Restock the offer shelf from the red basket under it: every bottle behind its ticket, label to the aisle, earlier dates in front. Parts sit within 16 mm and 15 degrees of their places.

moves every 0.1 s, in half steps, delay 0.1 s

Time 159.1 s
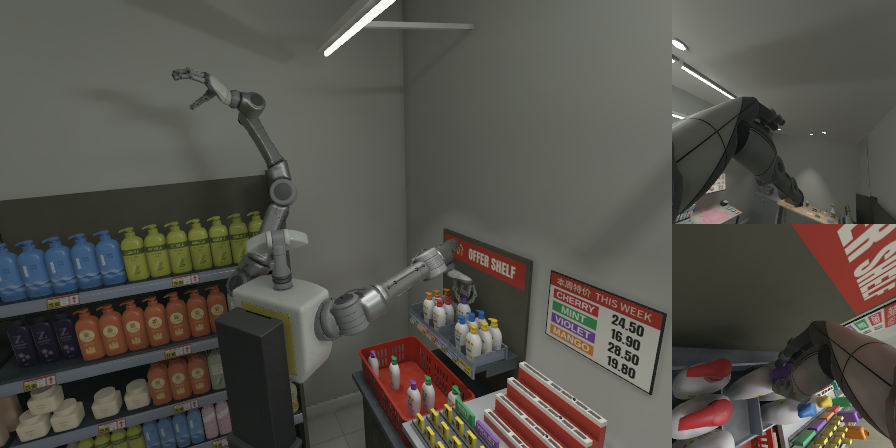C515 R633694612497598478592494461018t516533634i526566636m507568635r489547560e573627556 L371454565402517487505577564104t509510633i525388635m506387635r489387631e443551577

R509530502500504494500t501521493
R501522498t501521493
R497514497t501521493
R495504497t501521493
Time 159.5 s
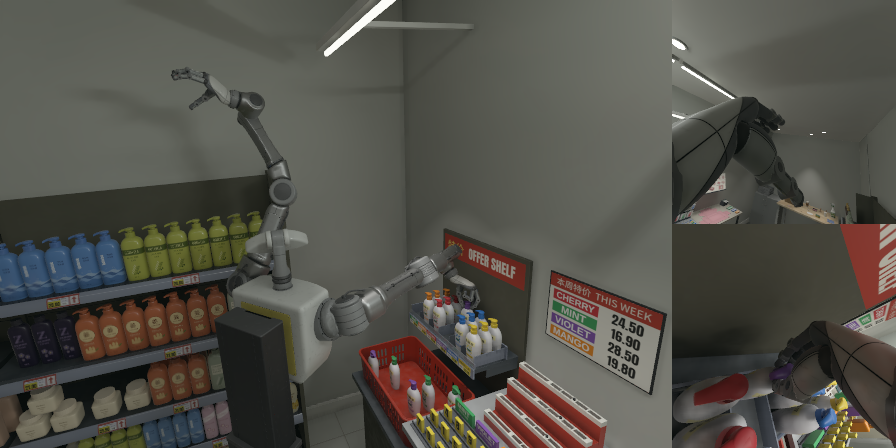C515 R636701613499598478590492458018t516533634i526566636m507568635r489547560e571633559 L371454564402517487505577564104t509510633i525388635m506387635r489387631e443551577

Rt501521493
Rt500518494i499494498m499485494
R495500497t500509497i500496499m499496499
Rt499507497i500496499
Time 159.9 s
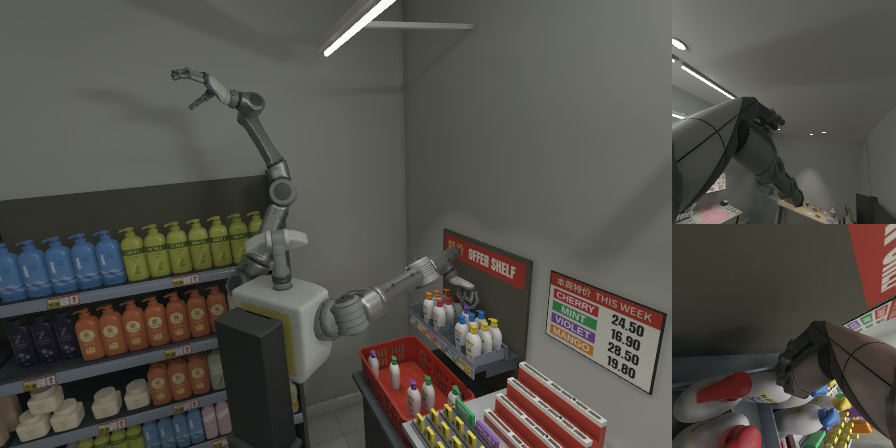C515 R635701613499598478591491459000t518547630i524558633m507557631r489547560e571633559 L371454564402517487505577564104t509510633i525388635m506387635r489387631e443551577

R497498497t499500500i500501501m500505502r500498502
R497494497t497487503i501510502m501513503r500497507
Rt496479504i501514502m501518504r500499508
Rt496480503i501515501m500514502r500498509
